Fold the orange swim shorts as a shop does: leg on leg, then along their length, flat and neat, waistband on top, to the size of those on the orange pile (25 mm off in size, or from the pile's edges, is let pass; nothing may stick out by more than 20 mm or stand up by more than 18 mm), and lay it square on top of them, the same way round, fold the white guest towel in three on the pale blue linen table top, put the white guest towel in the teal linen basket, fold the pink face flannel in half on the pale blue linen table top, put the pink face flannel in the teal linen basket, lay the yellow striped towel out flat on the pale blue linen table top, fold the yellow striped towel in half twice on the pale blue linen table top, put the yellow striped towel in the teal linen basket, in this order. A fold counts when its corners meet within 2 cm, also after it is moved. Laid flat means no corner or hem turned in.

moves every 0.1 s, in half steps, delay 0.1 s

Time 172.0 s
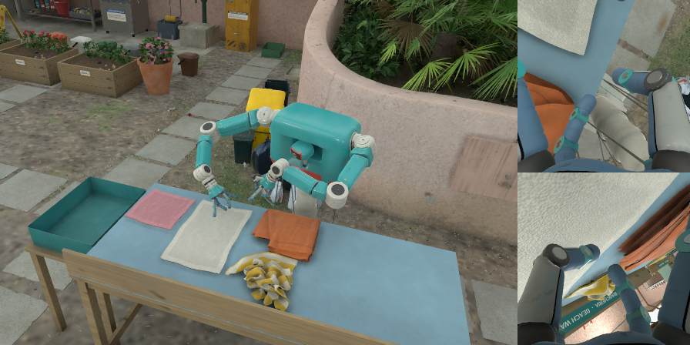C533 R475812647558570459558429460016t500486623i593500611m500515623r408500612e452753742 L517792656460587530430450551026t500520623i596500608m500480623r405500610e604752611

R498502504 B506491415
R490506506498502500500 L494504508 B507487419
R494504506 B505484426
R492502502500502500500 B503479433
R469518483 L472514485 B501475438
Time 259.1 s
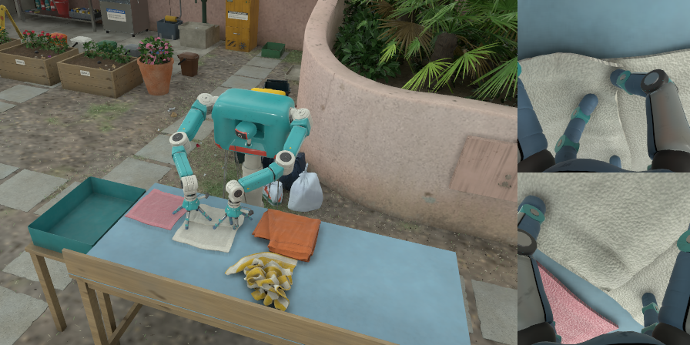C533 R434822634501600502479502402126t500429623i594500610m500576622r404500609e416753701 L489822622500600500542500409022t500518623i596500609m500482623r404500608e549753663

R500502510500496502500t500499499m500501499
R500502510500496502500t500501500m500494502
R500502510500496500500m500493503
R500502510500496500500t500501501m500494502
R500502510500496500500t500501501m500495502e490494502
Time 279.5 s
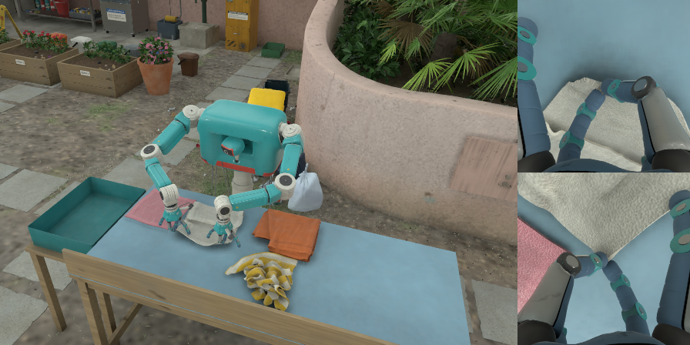C533 R419814604502600506465507407000t500496622i575500622m500508623r422500621e390751670 L480814586502600506467507406000t500506621i575500622m500493620r424500622e548751616

R506476512 L503474520
R508472514498500500500 L505472522498506502500
R509472516498500500500e506486492 L505474522
R509472516 L505474522498504502500
R509472518498500502500 L507474524498506504500
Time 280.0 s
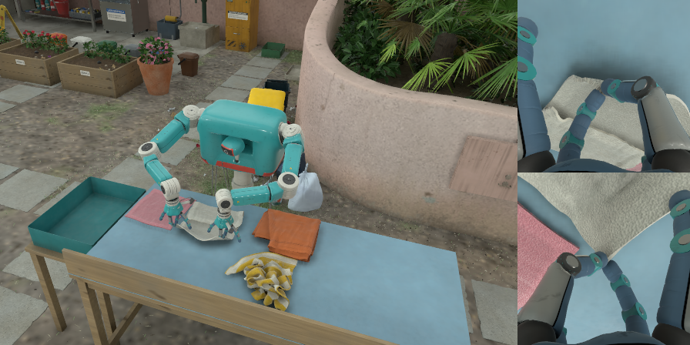C533 R420808606502600505466505406000t500496622i575500622m500508623r422500621e387748671 L481808589502600505464505407000t500506621i575500622m500493620r424500622e551749615

R511474520496500502500 L509474526498506504500
R509474524 L511476526498506502500
R509474528498498500500 L511476528498506502500
R511476530496498500500 L511476530498508502500
R511476532496500502500 L513476532498508502500e486490498
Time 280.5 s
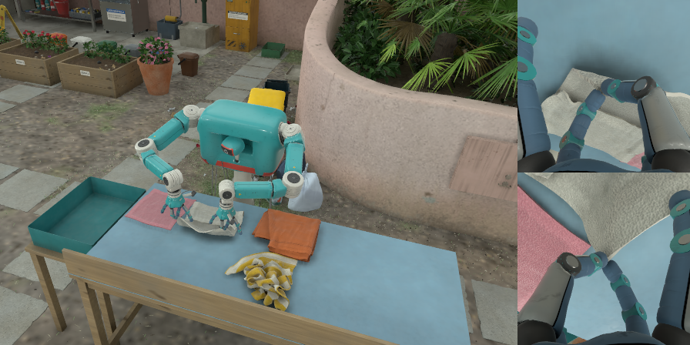C533 R421800611501600502466502406000t500496622i575500622m500508623r422500621e383745673 L482801595499600502459502409000t500506621i575500622m500493620r424500622e556747614

R511478534496500502500 L511480532498508502500e486488498
R513482536 L511484532496506502500
R513486536498498502500 L511486534496508502500
R513488534496498502500 L513488536496508502500
R513488534496500502500 L513488536498508504500
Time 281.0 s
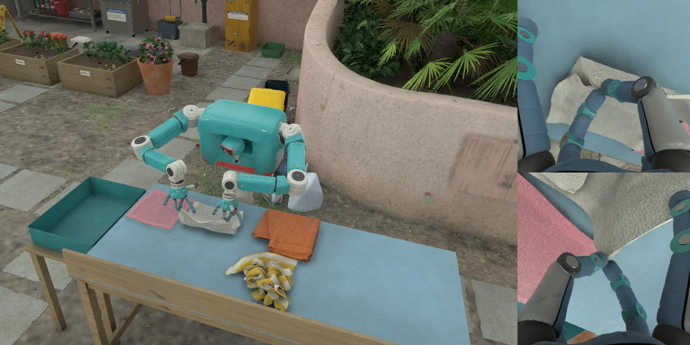C533 R423795619500600498467498405000t500496622i575500622m500508623r422500621e378744677 L484795603497600499452498412000t500506621i575500622m500493620r424500622e561744613

R513490536496500502500 L513490536498508504500
R513492538 L513492536496508502500
R513492538496500500500 L513494538496508502500
R513494538496498502500 L513496540496508502500
R513498540496498502500 L513498540496510502500
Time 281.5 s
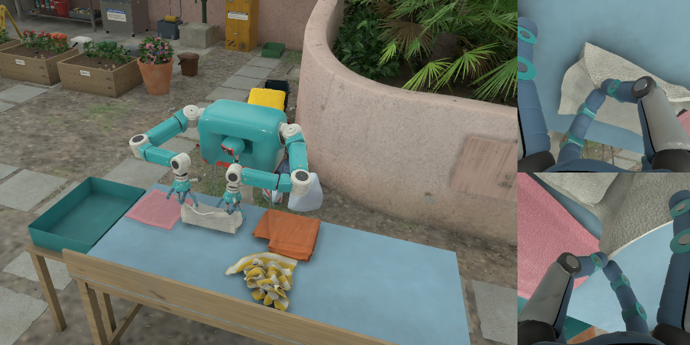C533 R426792628499600494468494406000t500496622i575500622m500508623r422500621e374744681 L487793612494600496446494416000t500506621i575500622m500493620r424500622e565744613

R513502540496500502500 L513502538496510504500
R513504540494500502500 L513504538496510504500
R515506540494498502500 L515508540496510504500
R515510542496498502500 L515510542496510504500t500482487
R515512542496500502500 L513514542496512502500
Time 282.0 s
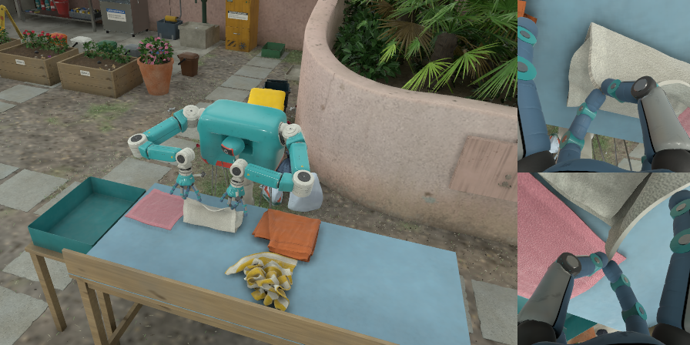C533 R428792638497599489469488406000t500496622i575500622m500508623r422500621e371745684 L489793622491599493439488422000t500506621i575500622m500493620r424500622e568745613

R515514540494500502500e489508516 L513516540496512502500
R515516538496498502500 L513516538496510504500
R513516534496498502500 L513516536496510504500
R513518534496498502500 L511520534494510502500
R513522534496498502500 L511522532494510502500
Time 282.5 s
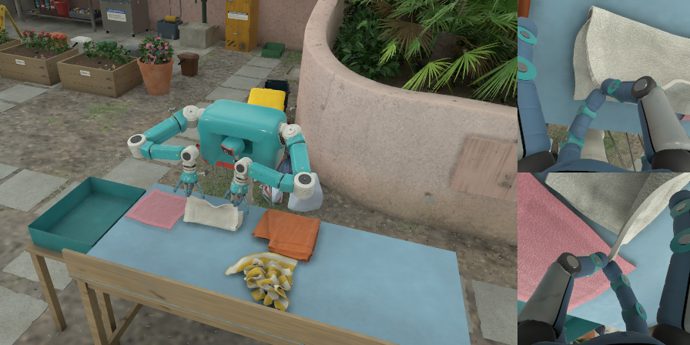C533 R431796647495599484470484406000t500496622i575500622m500508623r422500621e370748687 L492796631486599490432483429000t500506621i575500622m500493620r424500622e569749614

R513524532496500502500 L511526532496510502500
R513528530496500502500 L513528530496508504500
R513530526496498502500 L511532528496508504500
R513530526496498502500 L511532526496510502500
R511528522496500502500 L509530522496510502500
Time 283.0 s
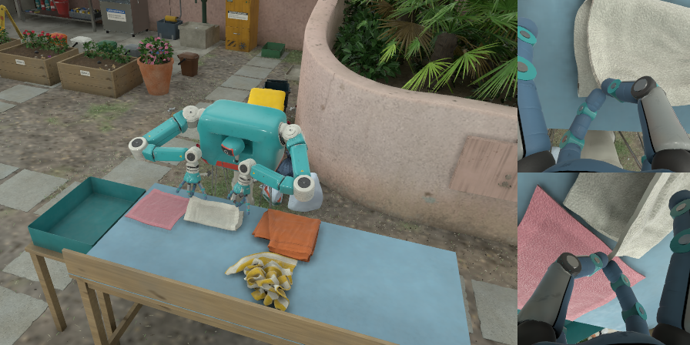C533 R433803655494598480472479406000t500496622i575500622m500508623r422500621e370754689 L494803639482598487427478436000t500506621i575500622m500493620r424500622e570754616

R511530520496500502500 L509530520496508502500
R511530518 L509530516496506502500
R509528516498498500500 L508530514m500524481
R508528514 L508530514498504500500
R508528514498500502500 L506528514498504502500
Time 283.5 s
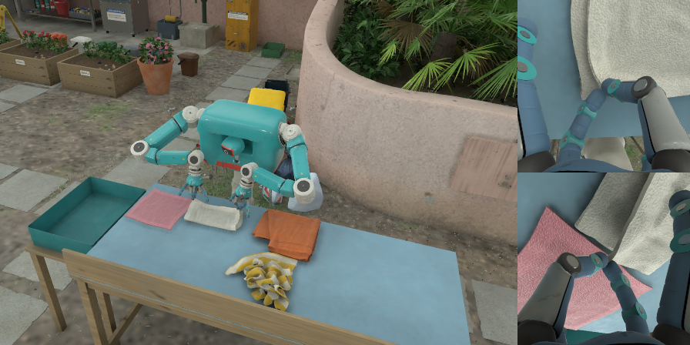C533 R434810659493597477473476407000t500496622i575500622m500508623r422500621e371760692 L495810643480597485423475441000t500506621i575500622m500494620r424500622e571759618

R508524512498500502500 L506526510498504502500
R508520508 L506522508
R506516506 L506518506498502500500
R506514506 L504514506
R506508504498500502500 L504510504
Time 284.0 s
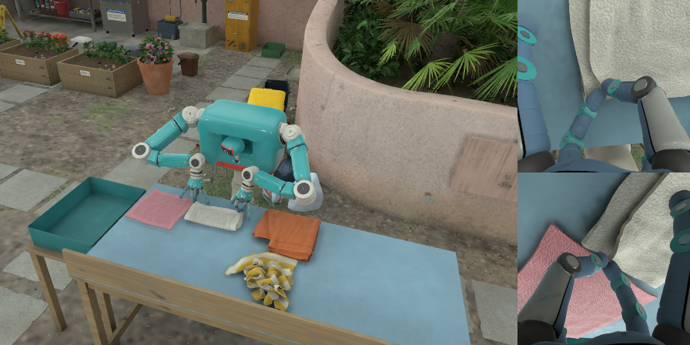C533 R435816661493597475473474407000t500496622i575500622m500508623r422500621e372764694 L496816645478596485422474444000t500506621i575500622m500494620r424500622e573762620

hold
R504502504500500500500
hold
hold
hold
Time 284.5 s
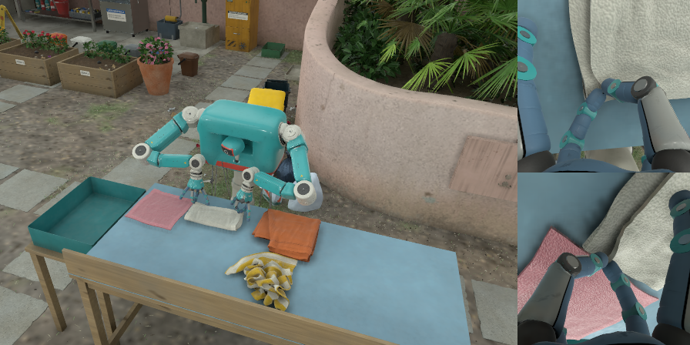C533 R435817661493596475473474407000t500496622i575500622m500508623r422500621e372765695 L496817645478596485422473444000t500506621i575500622m500494620r424500622e573763620

hold
R506502504
R508502504 L504504504
hold
hold
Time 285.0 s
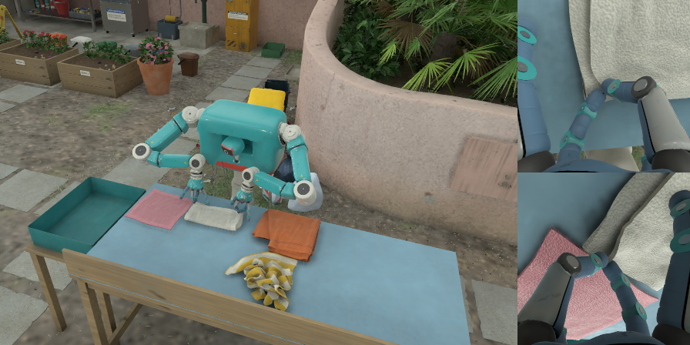C533 R435817661493596475473474407000t500496622i575500622m500508623r422500621e372765695 L496817645478596485422473444000t500506621i575500622m500494620r424500622e573763620

hold
R504504506 L504504504
L506506504
R506506508 L506506506
R506506508 L506506506
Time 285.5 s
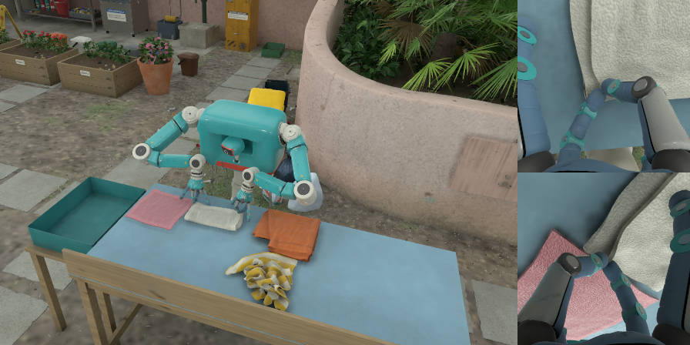C533 R435817662493596475473474407000t500496622i575500622m500508623r422500621e372765695 L497818645478596485422473444000t500506621i575500622m500494620r424500622e573763620

R506506510 L506506504
R504506510 L506508504
R504508508
L504506504
R506504506
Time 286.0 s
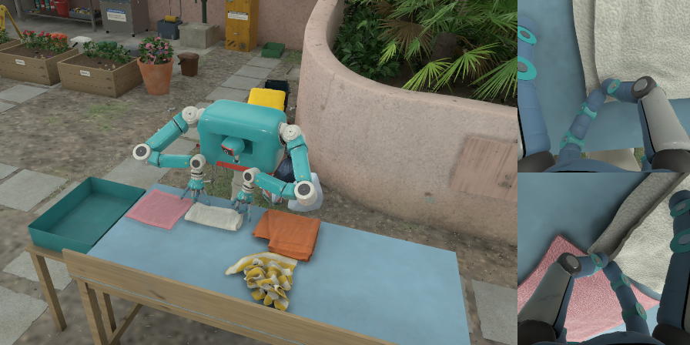C533 R435818663493596475473474407000t500496622i575500622m500508623r422500621e372766696 L497819646478596485422473444000t500506621i575500622m500494620r424500622e574764621

L504504504
hold
hold
R504502502t500518487i502500499m500471478r498500499 L502502502t500484489i502500499m500522484r499500499
R504502500t500506494i510500495m500484489r492500495 Lt500494495i510500495m500510493r491500495
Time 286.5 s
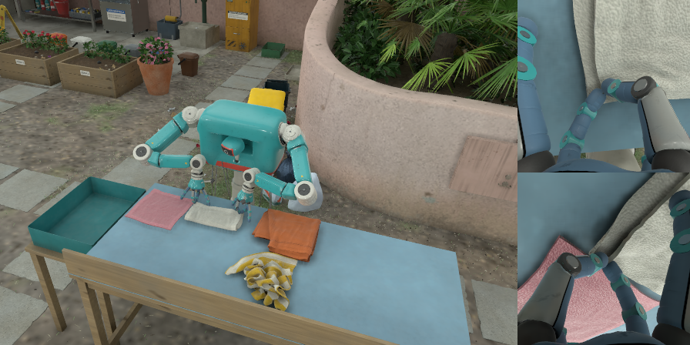C533 R435818663493596475473474407000t500496622i575500622m500508623r422500621e372766696 L497819646478596485422473444000t500506621i575500622m500494620r424500622e574764621

R502500498t500493500i512500494m500501498r487500491 L500502500t500506501i515500491m500496501r485500492
R502500498t500489501i514500491m500508500r488500492 L500502500t500510502i513500492m500490503r485500491
R504500498t500489502i510500493m500510501r489500492 L500500500t500510503i511500492m500488504r489500492
R504500498t500493501m500508502r493500494 Lt500506502i508500494m500491503r493500494
Rt500498500i504500496m500503501 L502502502t500502500m500497501
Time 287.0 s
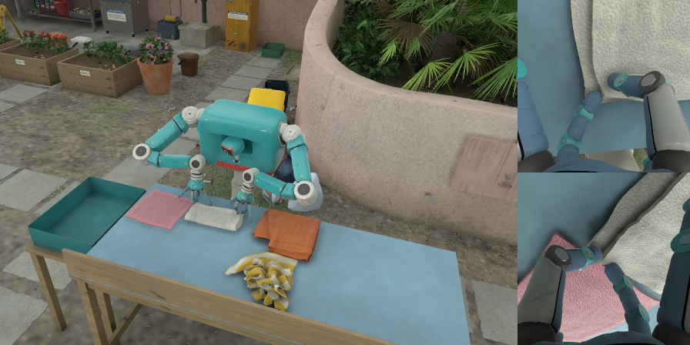C533 R435818662493596475473474407013t500486623i589500614m500513622r407500612e372766696 L497818645478596485422473444016t500515623i591500613m500486622r408500612e573764621

Ri503500497r498500498
Ri503500497r497500497 Lt500499500
Ri502500498
hold
hold
